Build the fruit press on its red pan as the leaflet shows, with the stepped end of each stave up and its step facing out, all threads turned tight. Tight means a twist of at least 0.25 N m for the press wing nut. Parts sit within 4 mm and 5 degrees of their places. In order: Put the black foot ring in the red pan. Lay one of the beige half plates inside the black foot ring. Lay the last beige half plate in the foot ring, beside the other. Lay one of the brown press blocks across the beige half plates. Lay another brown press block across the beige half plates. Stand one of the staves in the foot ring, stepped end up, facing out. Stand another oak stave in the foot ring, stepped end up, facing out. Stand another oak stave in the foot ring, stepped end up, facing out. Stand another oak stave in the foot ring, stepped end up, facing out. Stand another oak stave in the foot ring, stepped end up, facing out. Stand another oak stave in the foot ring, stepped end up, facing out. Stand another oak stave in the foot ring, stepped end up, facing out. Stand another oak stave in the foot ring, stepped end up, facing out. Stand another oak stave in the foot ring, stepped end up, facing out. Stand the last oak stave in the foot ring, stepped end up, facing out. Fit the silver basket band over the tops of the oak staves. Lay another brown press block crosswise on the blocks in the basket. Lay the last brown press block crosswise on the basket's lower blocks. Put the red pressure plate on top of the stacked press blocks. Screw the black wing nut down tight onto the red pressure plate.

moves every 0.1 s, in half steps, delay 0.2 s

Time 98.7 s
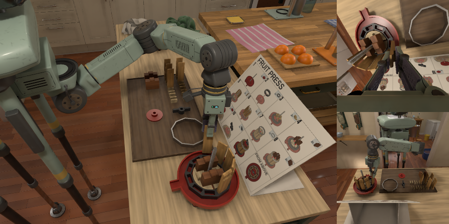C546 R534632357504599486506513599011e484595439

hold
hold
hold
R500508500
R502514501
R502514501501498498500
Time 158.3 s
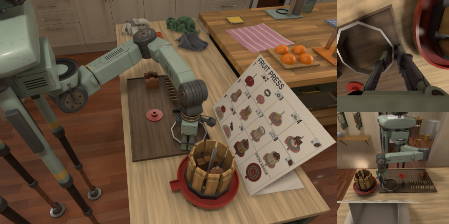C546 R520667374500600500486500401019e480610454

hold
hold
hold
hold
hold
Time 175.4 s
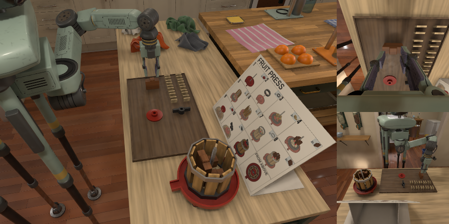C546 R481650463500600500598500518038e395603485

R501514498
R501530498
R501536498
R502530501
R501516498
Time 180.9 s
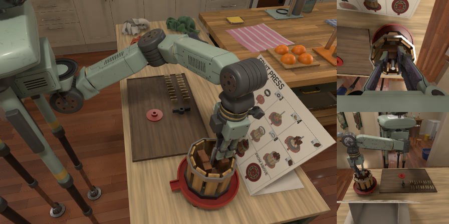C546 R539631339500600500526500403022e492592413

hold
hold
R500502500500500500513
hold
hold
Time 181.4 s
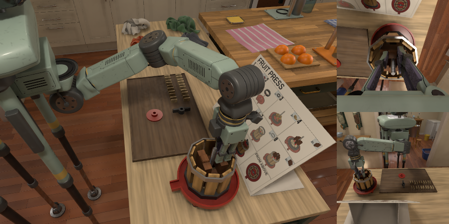C546 R539632339500600500526500403023e492593413

hold
hold
hold
R502494501
R502480504
R505470515500496500500
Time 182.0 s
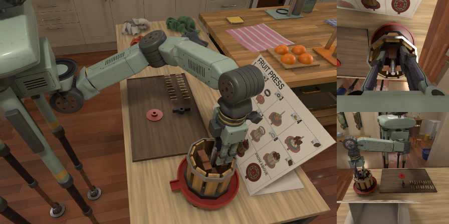C546 R539632339500600500526500403035e492592413

R511470535501488498500
R506478558500486500500
R488490575500490500500
R462502585500496500503
R440512594500500500500
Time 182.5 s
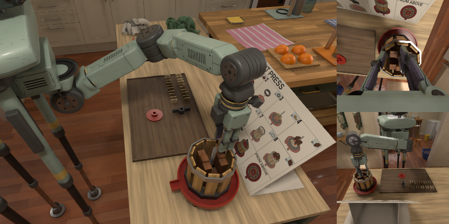C546 R539626350501600500533500406035e488589421

R426526598499504502503
R421540599e446522618
R423548595501502503500e443530608
R421554594501502503500e437534602
R420558592501504503504e429536597
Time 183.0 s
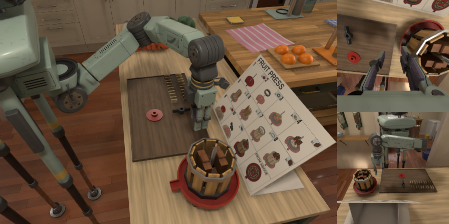C546 R519635377502600499532499405040e475592451

R421560590e423540591
R421562590e417546585
R420562592501502503500e409550580
R424558587501504503500e406552570
R426556583
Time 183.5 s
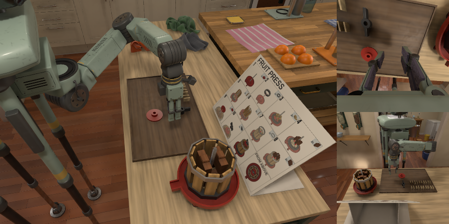C546 R499651401501600499530499405044e453603475

R438548572
R454536554501502503500
R473522531
R488510511
R498502503502500501500
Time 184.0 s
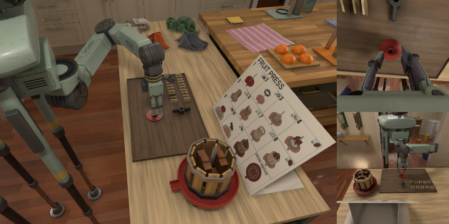C546 R486660415500600499528499404044e433614486

R500498500
hold
hold
R500516500
R500532500
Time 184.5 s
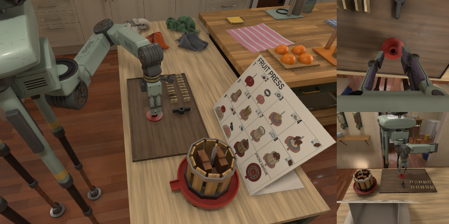C546 R486660415500600500528500404044e432613486

R500538500
R498532499
R498518499
R500506500
hold
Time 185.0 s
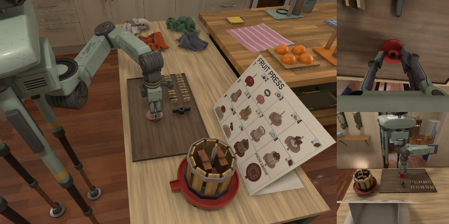C546 R486668415500600500528500404044e432617487

R500500500500500500460
R500500500500500500460
R500500500500500500460
hold
hold
R500500500500500500460
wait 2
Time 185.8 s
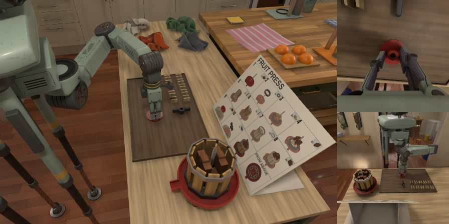C546 R486668415500600500528500404026e432617487

hold
hold
hold
hold
hold
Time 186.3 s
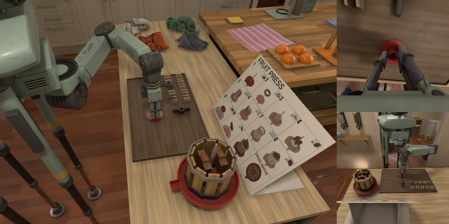C546 R486668415500600500528500404026e432617487

hold
R504482493
R510462485
R526444460
R540436433e585452459
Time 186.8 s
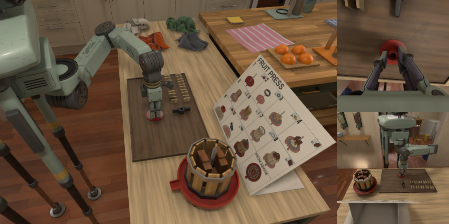C546 R487664413500600500528500404026e434615486

R553430413500502500500e605448443
R557428406
R558428404
R561426401
R562428399
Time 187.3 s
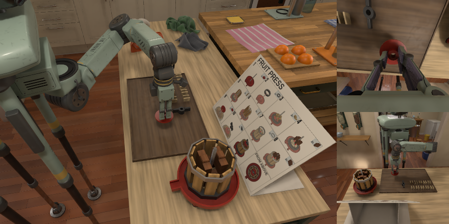C546 R502644390499600500527500404026e459600470

R562428399499502497500
R560430403e566462400
R560432403
R562432399
R562436399
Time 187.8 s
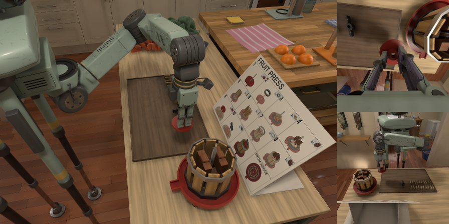C546 R516628366499600500527500404026e477588444

R562450399498502499500
R560466403
R547486423
R534498446
R519502474
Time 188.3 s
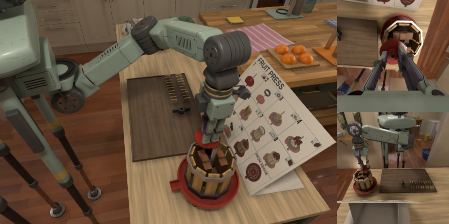C546 R531616341499600500526500403026e487584414

R507502493501500498500
hold
hold
R501506503
R500512504500502500500
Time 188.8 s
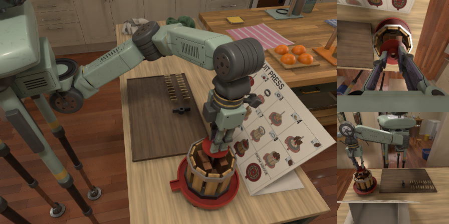C546 R533617337500600500526500403026e488584410

R500516504
R499516502
R500520500
R500526500
R500530500
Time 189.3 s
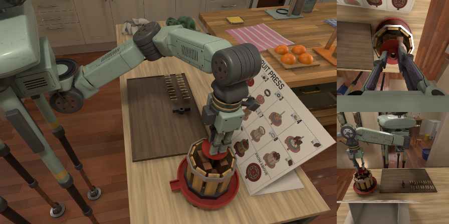C546 R533622338500600500525500403026e488586412

R500532500
R500526500
R499518502
R499510502
hold
